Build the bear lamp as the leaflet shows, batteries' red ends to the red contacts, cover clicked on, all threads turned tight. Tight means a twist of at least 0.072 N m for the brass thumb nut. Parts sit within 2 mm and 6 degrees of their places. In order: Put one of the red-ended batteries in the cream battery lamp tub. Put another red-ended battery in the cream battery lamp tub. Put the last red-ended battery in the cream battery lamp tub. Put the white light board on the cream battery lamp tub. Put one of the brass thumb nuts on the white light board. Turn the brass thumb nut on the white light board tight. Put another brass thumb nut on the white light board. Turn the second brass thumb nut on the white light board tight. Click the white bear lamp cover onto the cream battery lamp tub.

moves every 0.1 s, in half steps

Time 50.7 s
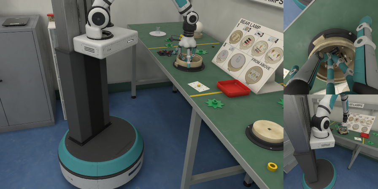C531 R571640583500600500596500529001t500495644i604466637m507508647r493508647l395466635e501503575

R494516499i505499496r505495497l501500500
R494518499l499500500
R494520499l498499499
hold
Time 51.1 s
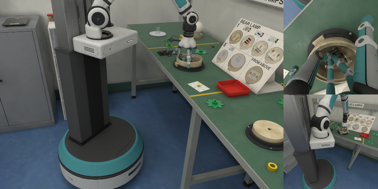C531 R571640583500600500596500529001t500496643i606466635m506508647r494508647l393465634e501504575

Ri503499497l498499498
hold
hold
R494508499i502499498
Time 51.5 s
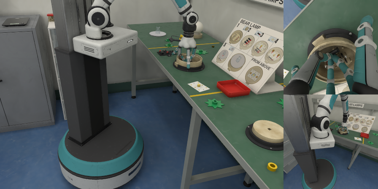C531 R571640583500600500596500529001t500496643i606466636m506509647r494508647l394465635e501504575

R494496499t500496502i505498496m498497498r502498498l496499497
R494490499t500489503i506498495m502503499r498504499l493498494
R494482499t500485503m505507499r495507499l493498494
R496468498r495508500l496499496
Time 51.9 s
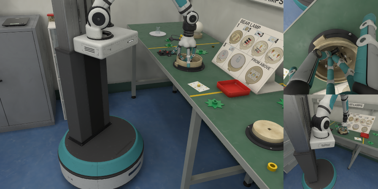C531 R571639583499600500596501529010t500487646i610465632m508510646r492510646l389464631e500503575

R497454502501496497500i503499497
R488436515501474497500
R479428529499450496500
R467448544499428488500i503499497
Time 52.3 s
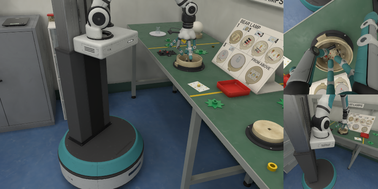C531 R569626586502600500589499546023t500481647i610464631m511515646r488516647l390465632e491497575

R461476553498412479500l498499498
R458494555496404473500
R458498555495404472500
R458500555493404471500l496499496
